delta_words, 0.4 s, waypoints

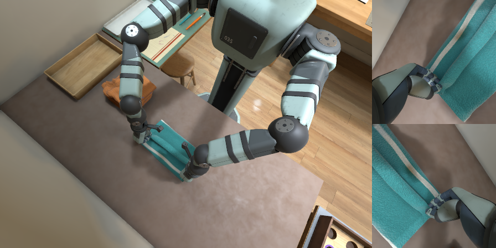R -116 800 256, 34 86 38, -51 51 -70, 1, tips 14 34 103, 17 48 105, 4 48 105, -11 42 102. L 73 800 113, 33 86 39, 60 -51 62, 1, tips 14 -35 102, 18 -50 105, 4 -48 104, -11 -45 103. Base. Camera 1616, 6 93 37, 100 -7 0

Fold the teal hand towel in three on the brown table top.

R left 3 near 3 tipnear 5 tipleft 4 open 11t499491501i501505500m500505500r500511500 L left 5 near 6 tipnear 5 tipleft 4 open 15t498513502i500494500m500492501r500489500 B500500500
